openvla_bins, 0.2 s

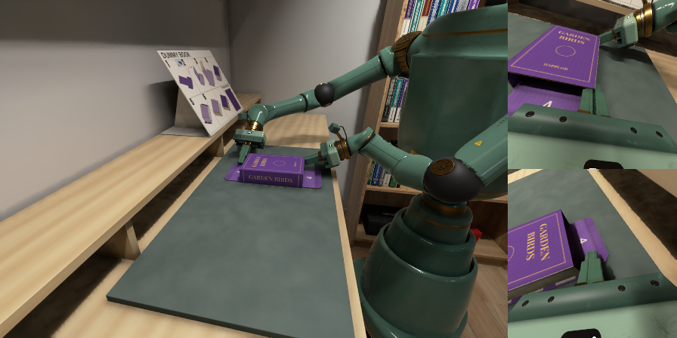R -43 -28 853, -30 87 -40, -92 -16 35, 0. L 159 -24 818, -90 28 34, 20 -43 88, 2. Base. Camera 384, -1 -90 -44

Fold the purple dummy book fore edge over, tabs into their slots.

127 117 123 128 128 128 0 128 127 127 129 129 128 0 128 128 128
